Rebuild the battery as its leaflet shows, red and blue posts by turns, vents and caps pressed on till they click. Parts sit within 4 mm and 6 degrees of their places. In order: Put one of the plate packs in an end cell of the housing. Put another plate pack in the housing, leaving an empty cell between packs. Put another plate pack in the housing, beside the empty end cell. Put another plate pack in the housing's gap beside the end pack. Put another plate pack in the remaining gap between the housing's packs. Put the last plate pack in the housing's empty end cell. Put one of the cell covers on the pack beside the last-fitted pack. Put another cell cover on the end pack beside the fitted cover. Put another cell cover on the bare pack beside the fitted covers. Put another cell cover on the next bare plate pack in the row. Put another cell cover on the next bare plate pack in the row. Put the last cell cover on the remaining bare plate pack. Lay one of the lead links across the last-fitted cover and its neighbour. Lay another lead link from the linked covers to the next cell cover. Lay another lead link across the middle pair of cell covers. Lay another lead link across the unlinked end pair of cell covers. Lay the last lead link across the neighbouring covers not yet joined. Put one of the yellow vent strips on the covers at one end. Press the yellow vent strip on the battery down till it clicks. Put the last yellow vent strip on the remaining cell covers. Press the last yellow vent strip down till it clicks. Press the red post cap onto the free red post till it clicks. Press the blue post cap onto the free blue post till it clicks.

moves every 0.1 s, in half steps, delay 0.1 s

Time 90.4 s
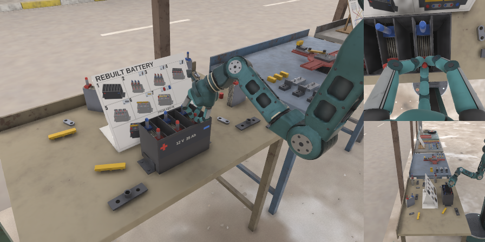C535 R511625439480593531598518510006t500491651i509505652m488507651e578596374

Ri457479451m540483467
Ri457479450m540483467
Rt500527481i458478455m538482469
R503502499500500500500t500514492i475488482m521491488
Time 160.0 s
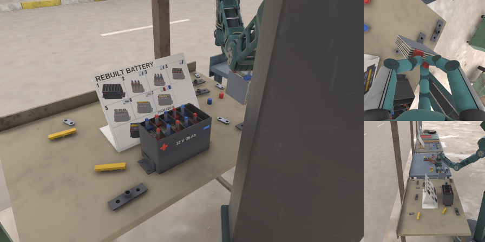C535 R551601498544589487549464421005t500487650i509505652m492505652e543568431

Ri460480456m540480459 B445497549
Ri460480456m540480459 B454498542
Ri460480456m540480459 B465498531
Rt500528482i460480456m540480459 B477499520
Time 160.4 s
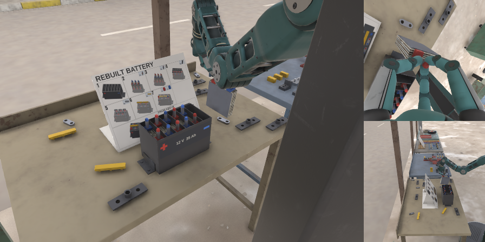C535 R530601473546589493560464429006t500487650i509505652m492505652e531568406

R500496506i460480456m540480459
Ri460480456m540480459
R503498510i460480455m540480458
Ri460480455m540480458
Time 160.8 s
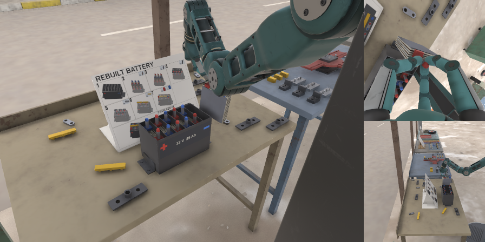C535 R525600466546589495563464431005t500486650i509505652m492505652e529568399

Ri460480455m540480458
Ri460480455m540480458
Ri460480455m540480458
Ri460480455m540480458
